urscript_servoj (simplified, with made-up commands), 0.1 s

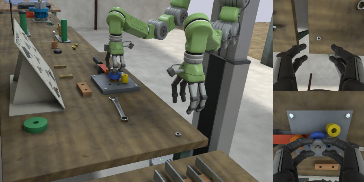R joints -23 18 40 54 120 147 52, 552 6 960, 0 0 -100, -3 100 0, 19, tips 19 -18 129, 18 16 129, -18 16 129, -18 -17 130. L joints 38 13 71 26 55 -141 109, 484 510 1014, 0 0 -100, 3 -100 0, 66, tips 19 41 146, 18 -41 147, -18 -40 146, -18 41 146. Torso joints 760. Base. Camera 1017 1226 1424, -40 -83 -39, -91 41 7
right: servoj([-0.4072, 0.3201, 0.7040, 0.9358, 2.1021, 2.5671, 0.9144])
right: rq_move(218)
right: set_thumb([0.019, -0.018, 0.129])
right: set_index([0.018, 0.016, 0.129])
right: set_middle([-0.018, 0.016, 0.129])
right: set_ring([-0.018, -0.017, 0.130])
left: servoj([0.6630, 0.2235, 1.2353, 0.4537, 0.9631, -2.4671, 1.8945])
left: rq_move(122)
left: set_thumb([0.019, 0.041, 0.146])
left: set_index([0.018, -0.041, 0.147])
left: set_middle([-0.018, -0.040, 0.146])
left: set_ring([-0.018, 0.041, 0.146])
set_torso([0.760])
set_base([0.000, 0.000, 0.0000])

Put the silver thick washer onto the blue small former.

right: servoj([-0.4068, 0.3194, 0.6868, 0.9470, 2.1164, 2.5495, 0.9280])
right: rq_move(247)
right: set_thumb([0.019, -0.014, 0.127])
right: set_index([0.018, 0.007, 0.125])
right: set_middle([-0.018, 0.007, 0.125])
right: set_ring([-0.018, -0.008, 0.126])
left: rq_move(123)
left: set_index([0.018, -0.040, 0.146])
set_base([0.000, 0.000, -0.0001])
